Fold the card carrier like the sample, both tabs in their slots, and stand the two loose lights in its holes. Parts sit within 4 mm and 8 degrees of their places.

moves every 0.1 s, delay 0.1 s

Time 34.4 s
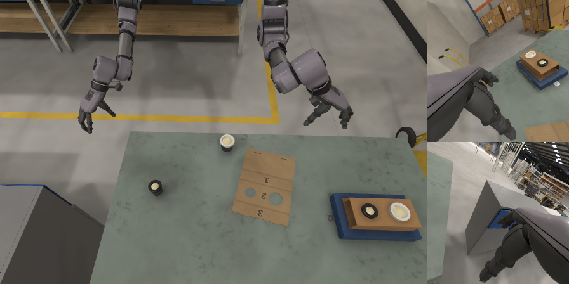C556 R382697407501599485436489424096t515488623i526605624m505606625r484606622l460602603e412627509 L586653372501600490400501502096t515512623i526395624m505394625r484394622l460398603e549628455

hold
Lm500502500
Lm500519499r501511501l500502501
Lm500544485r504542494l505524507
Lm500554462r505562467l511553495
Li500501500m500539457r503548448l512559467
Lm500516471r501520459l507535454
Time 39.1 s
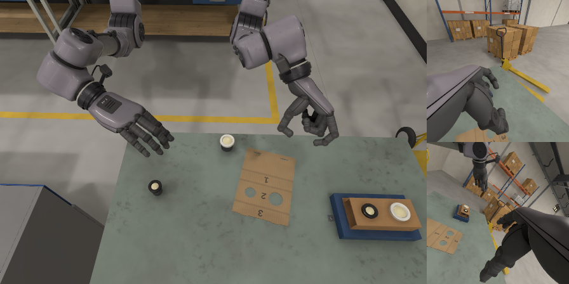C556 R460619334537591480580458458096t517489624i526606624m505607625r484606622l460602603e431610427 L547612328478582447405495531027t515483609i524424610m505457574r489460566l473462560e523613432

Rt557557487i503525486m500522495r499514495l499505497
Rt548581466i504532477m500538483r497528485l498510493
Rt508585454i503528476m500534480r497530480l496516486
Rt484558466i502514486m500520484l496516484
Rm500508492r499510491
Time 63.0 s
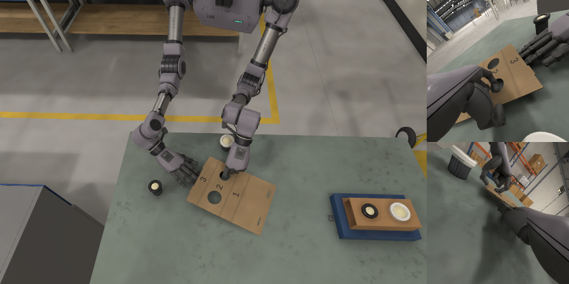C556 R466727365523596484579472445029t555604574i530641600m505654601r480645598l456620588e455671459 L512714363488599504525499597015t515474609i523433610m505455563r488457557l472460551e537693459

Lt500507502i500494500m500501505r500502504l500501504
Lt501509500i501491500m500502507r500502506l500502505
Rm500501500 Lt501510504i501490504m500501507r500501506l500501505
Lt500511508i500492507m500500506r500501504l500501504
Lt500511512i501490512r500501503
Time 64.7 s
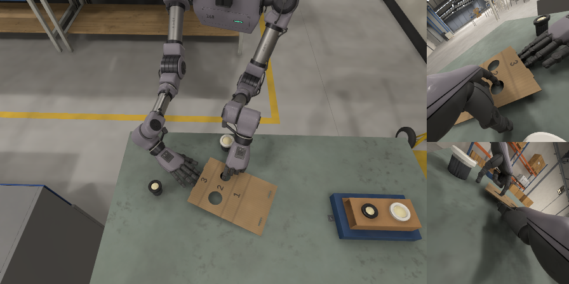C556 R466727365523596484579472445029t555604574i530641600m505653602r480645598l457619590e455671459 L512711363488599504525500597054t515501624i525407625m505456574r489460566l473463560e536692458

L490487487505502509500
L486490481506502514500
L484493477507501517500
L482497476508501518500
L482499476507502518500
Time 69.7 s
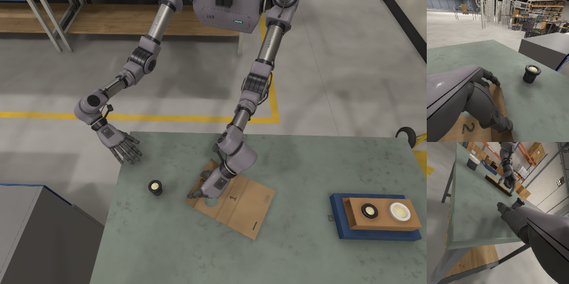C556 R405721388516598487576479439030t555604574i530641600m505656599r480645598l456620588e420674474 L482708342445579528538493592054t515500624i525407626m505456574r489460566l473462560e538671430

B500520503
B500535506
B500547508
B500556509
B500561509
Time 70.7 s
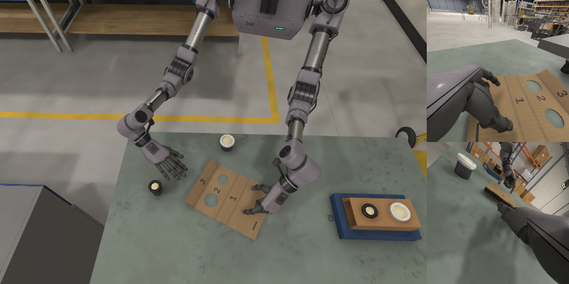C556 R454721370517598487579479442030t555604574i530641600m505656599r480645598l456620588e465674456 L534708328444579525533493594054t515500624i525407626m505456574r489460566l473462560e584671418

B500514502
hold
Rl499504495
hold
hold
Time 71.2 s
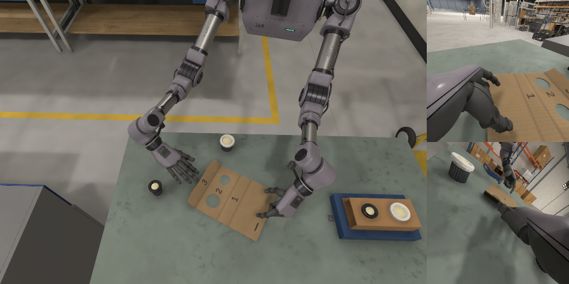C556 R461721367517598488580479443030t555604574i530641600m505656599r480645598l457619590e472674454 L541708326444579525533493594054t515500624i525407626m505456574r489460566l473462560e592671416

hold
hold
hold
R499500501 L499500501 B501501500
R498500504 L498500504 B503503500
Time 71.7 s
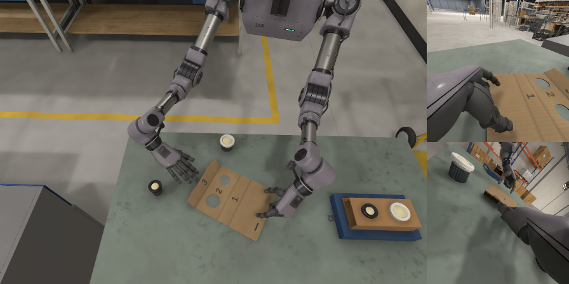C556 R462721367517598488580479443030t555604574i530641600m505656599r480645598l456620588e472674454 L542708326444579525532493594054t515500624i525407626m505456574r489460566l473462560e592671416

R496500506 L496500506 B505505500
R495500508 L495500509 B507507500
R494500510 L494500510 B508509500
R493501512 L492500511 B509510500
R493500511 L493501511 B509510500
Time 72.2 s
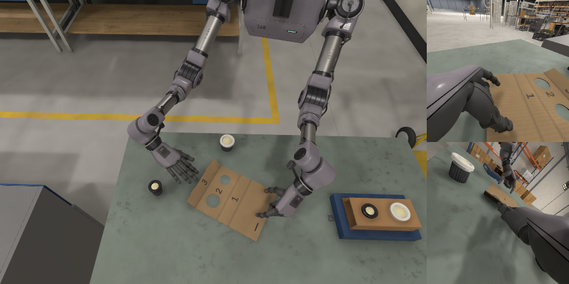C556 R461721367517598487580479443030t555604574i530641600m505656599r480645598l456620588e473677454 L542708326444579525532493594054t515500624i525407626m505456574r489460566l473462560e593676416

R493500511 L493500511 B509509500
R494500510 L494500510 B508508500
R495500508 L495500507 B506507500
R497500505 L497501505 B504505500
L499500503
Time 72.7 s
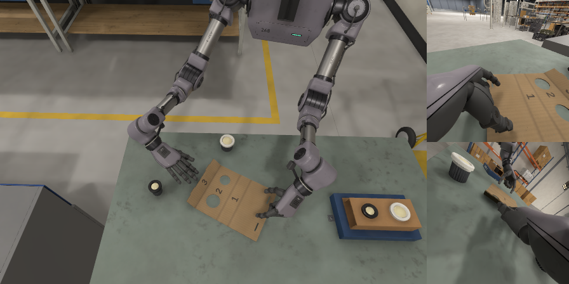C556 R462721367517598487580479443030t555604574i530641600m505656599r480645598l456620588e473679453 L542708326444579525532493594054t515500624i525407626m505456574r489460566l473462560e594679416

hold
hold
hold
hold
R507505499500504500500 L495511490500504500500
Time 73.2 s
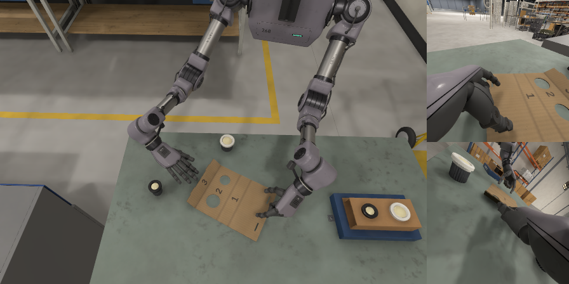C556 R462721367517598488580479443030t555604574i530641600m505656599r480645598l456620588e473679453 L542708326444579525532493594054t515500624i525407626m505456574r489460566l473462560e594679416

R513510497500507500500 L491521483500507500500
R517511494 L495522487500505500500
R516505492 L500519494
R510495495 L501514500
R506484498m500499501
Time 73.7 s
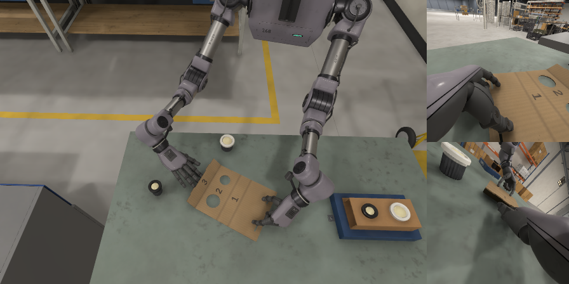C556 R468724365516598487576479438030t555604574i530641600m505655600r480645598l456620588e478683454 L539715320444578528539495592054t516503624i524411626m505456574r489460566l473462560e594670408

R506473498m500499501 Li501494499
R508466497 Lt498496501i501493499
R513459494m500500499l500499500 Lt498495501i501492499
R519456491 Lt497494501i501491499
R526457487 Li501490499
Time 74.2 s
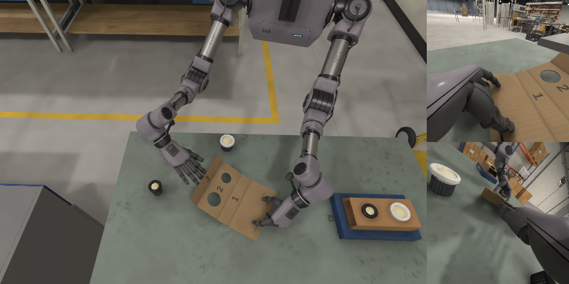C556 R472710363516598486576479438027t555604574i530641600m505651605r480645598l456620589e479682453 L539715320444578528540495592055t517504624i524411626m505456574r489460566l473462560e595670408

R531462484m500504495l499504495 Lt497494500i501490499
R536468482m500505495 Lt496494500i501490499
R540473480m500505495 Lt496493500i501490498
R542481478 Lt495493501
R544487477501500500500 Li501492499
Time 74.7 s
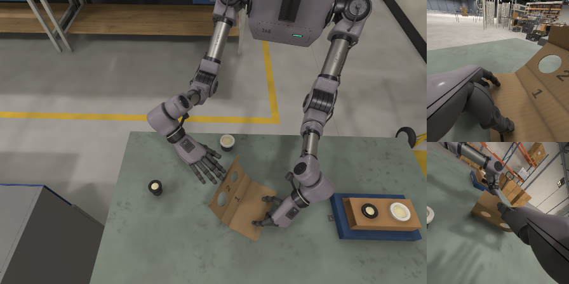C556 R491690352516598486576479438029t555604574i530641600m505654601r480645598l456620589e494676439 L540715320444578528539495592056t517502624i525406625m505456574r489460566l473462560e595670408

R544494477
R540501480500500500500 Lt494492501
R526511487 Lt493492500i500495499
R511519495m500499500
R505522499m500498502 Lt492492500i500496499
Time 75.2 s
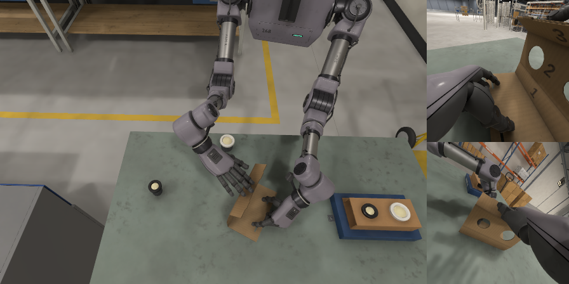C556 R509689342517598487576479438030t555604574i530641600m505656599r480645598l456620588e506673433 L540715320445578528539495592057t517502625i525404625m505456574r489460566l473462560e595670408

R505522499m500498502 Lt492491500i500497500
R506521499i500501499r500500499
R505520499i500500499r500499501 Lt492490500
R507520499m500498503 Lt491491500i500502500
R509521499i500499501m500497504r500497504 Li500504500
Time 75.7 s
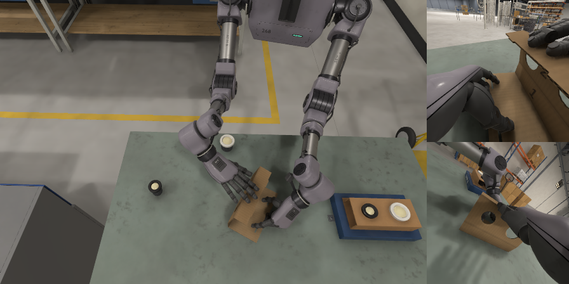C556 R513697339518597484575476439033t555604574i531647593m505657597r479649592l456620588e509674434 L539715319445578529539494592057t517500624i525400625m505456574r489460566l473462560e594670407

R509524500i500498502r501496505 Lt490492500i499506501
R508525501m500496505r501495506 Lt490493500i500507501
R505522502i500497502m500496505r501495506 Lt489493500i499508501
R503519503i500497502m500496505r501495506 Li499509501
R501516504i500499500m500496505r501495506 Lt489493500i499510502
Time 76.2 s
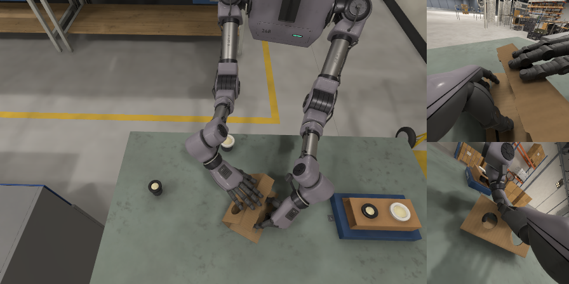C556 R517704337518597485575477438031t555604574i530645596m505654601r480647595l456620588e511674434 L539715319445578529538493592056t517500624i525401624m505456574r489460566l473462560e594670407

R500513504i500500498r501495506 Lt489493500i499510502
R499510505i500501497 Li499510502
Ri500502496 Lt488493500i499510502
Ri500503495m500499501 Li499510501
Ri500503494 Li499510501
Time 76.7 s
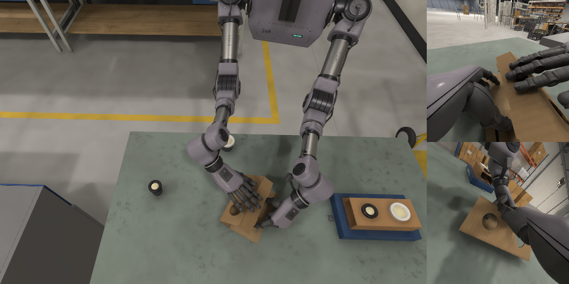C556 R517708337517598486575478438029t555604574i530643598m505652604r480645598l456620588e512674434 L539715319444578528538494592055t516500625i525404626m505456574r489460566l473462560e594670408

R498502505i501504493m500500501 Lt488493499i499510500
R494491507i501505491m500500501
R488477510i500502496
R482469514i500500499m500500499
R476466517 L503513507t488494499
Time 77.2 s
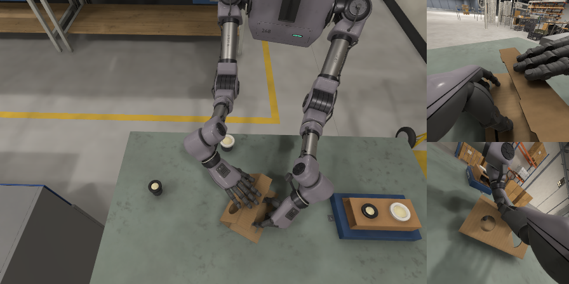C556 R513700340516598486575478438030t555604574i530645596m505652604r480642601l456620588e510674434 L539714319444578528538494592053t515500625i525408625m505456574r489460566l473462560e594670407

R469471520r500502498 L503507507i499506501
R465480522i500502498r500503496 L503500506
R464496522498500497500m500502497l500499500 L503494504i500502501
R467510518495500494500i500502497m500503496 L505491501t493499500i500495500
R476522513493500491500i500500499r500501499 L516493493499501499500t501502500i501493499
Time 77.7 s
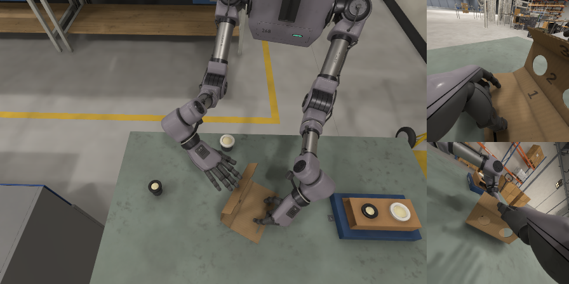C556 R497692349519597484575475439029t555604574i531645595m505650607r480644598l456619590e498677438 L540712321446579529538493592045t505495624i524413627m505456574r489460566l473462560e594671408

R487525506493500490500i500498502l499504495 L527498485t509505500
R495518502495500493500 L524500486499500499500t510505500
hold
R499501500
hold
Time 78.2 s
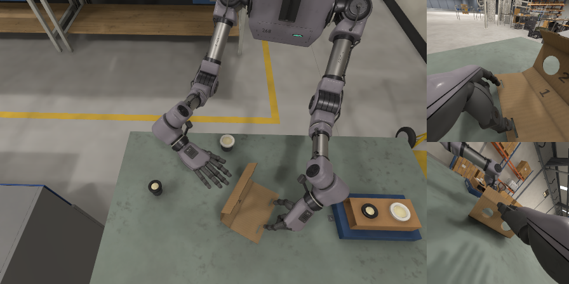C556 R492699351529593476572462441028t555604574i530643597m505650607r480645597l456620589e489682447 L548711317447580528539493592053t514500624i525407626m505456574r489460566l473462560e599669405

hold
hold
hold
R501501500
R501501500
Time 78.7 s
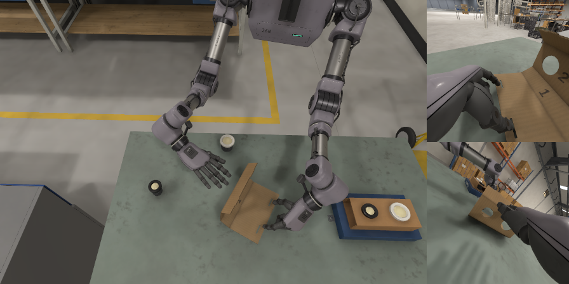C556 R492699351529593476572462441028t555604574i530643597m505650607r480645597l456620588e489682447 L548712317447580528539493592054t515500624i525407626m505456574r489460566l473462560e599669405

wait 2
Rm500504494
Rt511492505i499495506m500501498r500498502
Rt523468521i498486514m500494505r502478517l501495505
Rt513438538i497472522m500478514r507427519l509460517
Rt478416544i497471519m500464515r508403482l515427499
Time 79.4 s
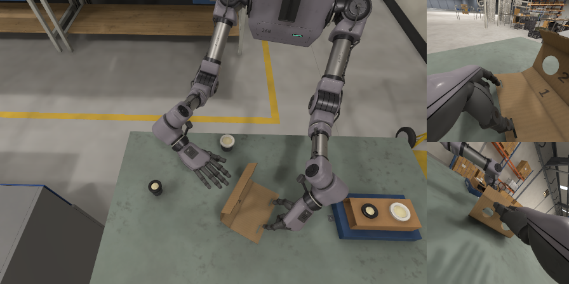C556 R493699351529593476572462441040t573584587i529633608m505644612r482629610l457615594e489682447 L548712317447580528539493592054t515500624i525407626m505456574r489460566l473462560e599669405

Rt441416528i498482511m500466510r506428453l514430464
Rt447447510i499489505m500481503r502473454l507463457
Rt469473498
Rt489491497r500500493l500499493
Rl500501496
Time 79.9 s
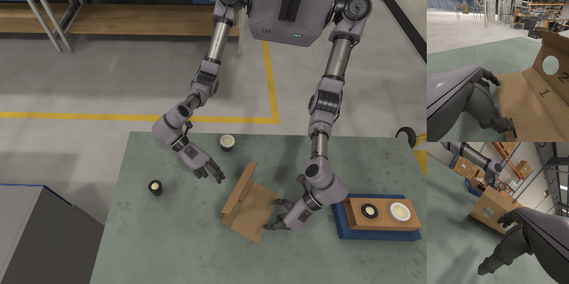C556 R492699351529593476572462441096t518490624i526606624m505607625r489540568l473537563e489682447 L548712317447580528539493592054t515500624i525407626m505456574r489460566l473462560e599669405

Rt498502500i500498501
R502500499499500499500t500508501i499491501m500496500 L503501497499501499500
R504501497498501498500t500511501i499488501m500492500 L507503492
R507501495497502497500t500512501i499488500m500490500 L507505491499501499500
R509501494497502496500t500511500i499490500m500490500 L504508495
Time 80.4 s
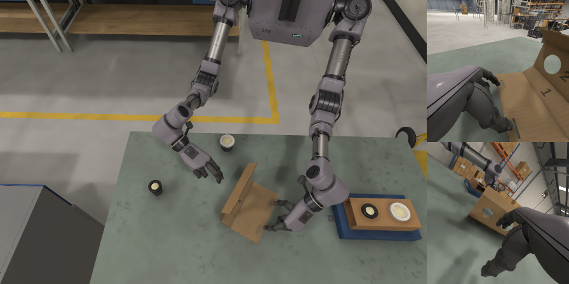C556 R493700351530592475571461441088t515496624i525596625m505602625r489540566l473538560e490683447 L549712315448580528539494592054t515500624i525407626m505456574r489460566l473462560e599667403

R510501494496503495500t500511500i499490500m500490500 L501510499
R510502494496503495500t500511500i499490500m500490500 L500510501
R510502494496503496500t500511500i499490500m500489500 L500506500
R510502494496502496500t500511500i499490500m500489500
R510502494495502495500t500504500i500495500m500489500
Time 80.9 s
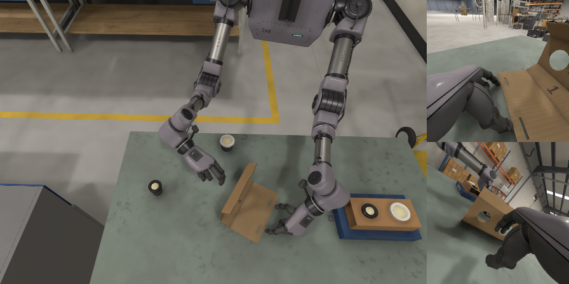C556 R499700347536587467564452441054t515514624i523580625m505585625r489540566l473538560e492685449 L550715314448581528540494591055t515502624i525408626m505456574r489460566l473462560e600664401

R510502494495503495500t500502500i500496500m500495500 L501505502501500499500i500498500
R509502495496503496500t500502500m500495500 Lt499498501
R508501496497502497500m500498500 Li500497500
R511500494498501498500t501515497i499492499m500492498r500500498l500500498
R516500491t500501500i500499500m500498500r500500499l500499500 Lt499498500
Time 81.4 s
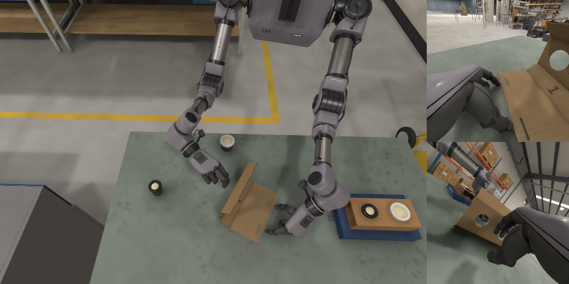C556 R504701344541582459558442442038t515520624i523573625m505574625r489540566l473538560e495687450 L550715313448581528540494591054t516501625i525408626m505456574r489460566l473462560e600663401

R521499489t500508498i500496499m500495499r500500499l500500499 Li500497500
R523498488502500502500t499494501i500504500m500502501r500500501l500500501 Li500497500
R522499488504500503500
R519499489504500504500i500503501 Lt498498500i500496499
R515502491503500504500i500502501
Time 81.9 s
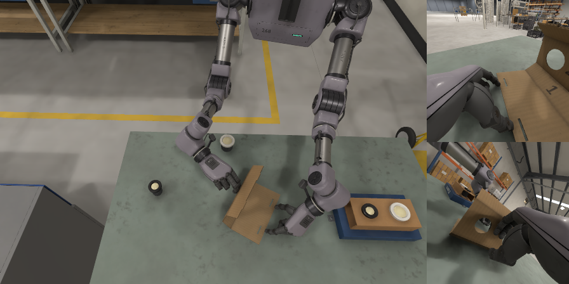C556 R514700338540583461558444441032t515524624i523571625m505571625r489540566l473537559e504685445 L550715313448581528540495591054t516501624i525408626m505456574r489460566l473462560e600663401

R514504493503500504500 Lt498497500
R513506494504501503500
R512507494504501503500
R510509495504500504500i500501500
R509509496504499504500i500501500
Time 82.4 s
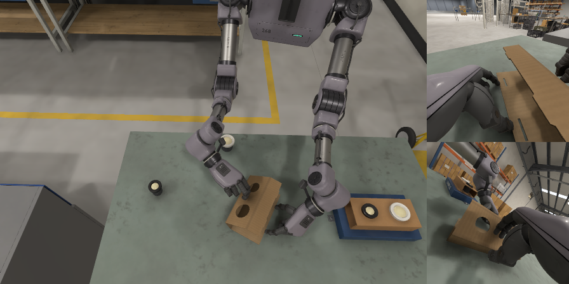C556 R521702334534588466561452437036t515522624i523572626m505572625r489540566l473537559e511681440 L550715313448581528540494591055t516501624i525406625m505456574r489460566l473462560e600663401

R507509497503500504500 Lt497497501
R505509498503500503500 Li500499500
R503507499502500503500i500499500
Lt497497500
Ri500499500 Lt499496500i500505501r500500499l500500499
